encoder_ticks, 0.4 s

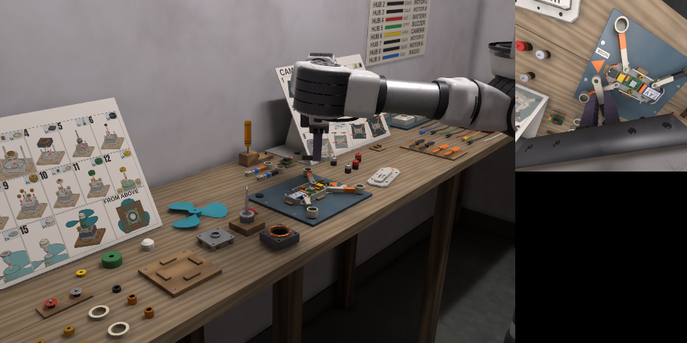R joints -55 96 91 113 85 87 82, 694 -10 86, -1 1 -100, -64 77 1, 11. Torso joints 611. Base. Camera -33 948 504, 65 -67 -36, -71 -70 0
1422,3142,3087,3334,3015,3039,2984,11,611,0,0,2048

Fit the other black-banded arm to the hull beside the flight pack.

1342,3139,3090,3320,3018,3038,3078,8,611,0,0,2048
